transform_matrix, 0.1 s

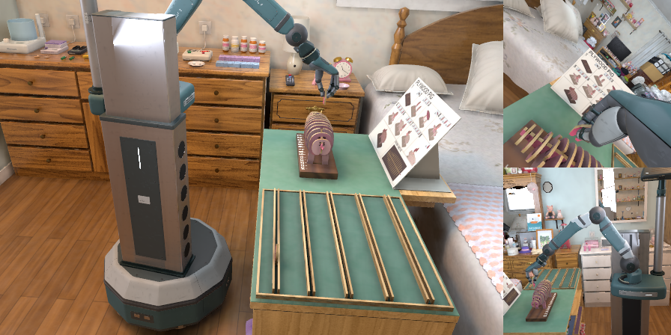R 158 -594 232, -1 -4 -100, 16 -99 4, 1, tips 16 40 125, 22 55 126, 4 56 125. Base. Camera -1291 -646 706, 85 19 -49, 23 -97 3
matrix: 0.986 0.164 -0.013 0.158 0.164 -0.986 -0.045 -0.594 -0.020 0.042 -0.999 0.232; gripper: 0.001; thumb: 0.016 0.040 0.125; index: 0.022 0.055 0.126; middle: 0.004 0.056 0.125
base: 0.000 0.000 0.000

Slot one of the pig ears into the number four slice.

matrix: 0.990 0.137 0.011 0.162 0.138 -0.989 -0.052 -0.594 0.004 0.054 -0.999 0.219; gripper: 0.000; thumb: 0.016 0.056 0.118; index: 0.021 0.045 0.122; middle: 0.005 0.051 0.123
